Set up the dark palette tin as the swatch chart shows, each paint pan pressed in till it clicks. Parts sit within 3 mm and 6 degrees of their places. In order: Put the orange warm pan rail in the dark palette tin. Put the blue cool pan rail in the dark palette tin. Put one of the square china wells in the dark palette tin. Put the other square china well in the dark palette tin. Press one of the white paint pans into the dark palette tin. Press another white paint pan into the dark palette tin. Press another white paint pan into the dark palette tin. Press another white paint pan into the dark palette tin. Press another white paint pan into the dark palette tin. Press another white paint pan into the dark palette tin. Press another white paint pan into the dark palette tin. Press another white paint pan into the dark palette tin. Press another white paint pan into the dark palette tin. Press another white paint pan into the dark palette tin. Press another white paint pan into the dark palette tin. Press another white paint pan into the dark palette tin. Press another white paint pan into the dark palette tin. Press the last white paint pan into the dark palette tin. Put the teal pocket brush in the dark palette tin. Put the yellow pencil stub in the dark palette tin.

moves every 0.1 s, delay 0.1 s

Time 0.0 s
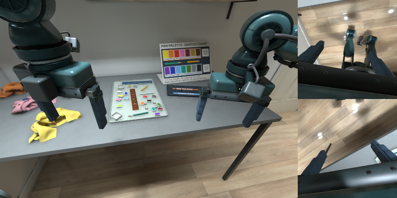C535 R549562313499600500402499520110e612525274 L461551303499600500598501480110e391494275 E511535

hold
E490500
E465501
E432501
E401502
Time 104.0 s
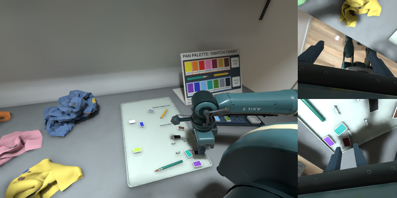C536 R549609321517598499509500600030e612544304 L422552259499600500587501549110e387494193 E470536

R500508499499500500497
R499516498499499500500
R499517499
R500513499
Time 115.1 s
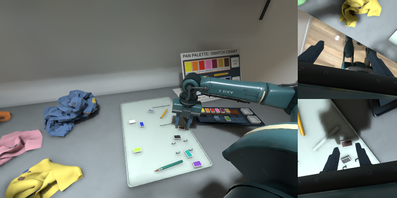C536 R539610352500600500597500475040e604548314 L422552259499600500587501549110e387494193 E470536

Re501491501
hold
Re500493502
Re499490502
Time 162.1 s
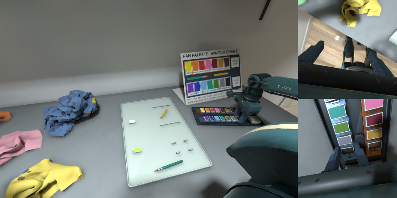C536 R614615366500600500504500600035e618539294 L422552259499600500587501549110e387494193 E470536

R489481493500499499500
R476483485499498498500
R462489476499497497500
R451495470500495497484
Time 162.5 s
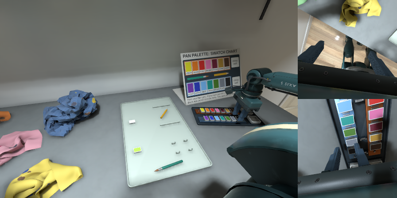C536 R604608361503600500501500600035e619536289 L422552259499600500587501549110e387494193 E470536

R446499467500494496500
R445500466500494496500e501499497
R445501466500493496500e498504505
R445500466500493496500e497506510
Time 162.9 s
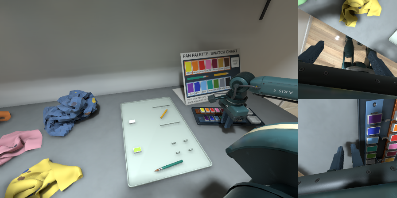C536 R581608347509600501492500600019e620535287 L422551259499600500587501549110e387494193 E470536

R445500466500493496500
R445500466500493495500
R445500467500493495500
R445500467501493496500
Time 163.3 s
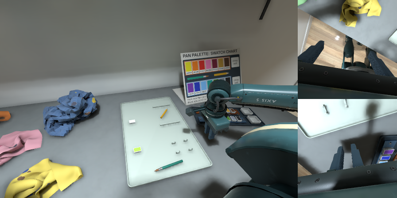C536 R557607332516599503481500598019e615540299 L422551259499600500587501549110e387494193 E470536

R446500468501493496500
R445500467501493496500e454526553
R445500468501494496500e442525554
R447500469501495496500
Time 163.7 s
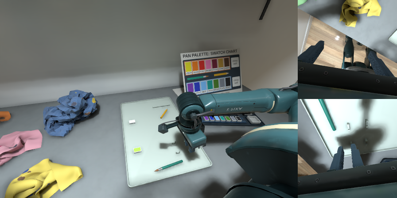C536 R533608318522597507471500596019e596551321 L422552259499600500587501549110e387494193 E470536

R457500473500496497500e439517536
R468500480500497499500e452502524
R483500489500498500500e473496512
R494500496e491497504
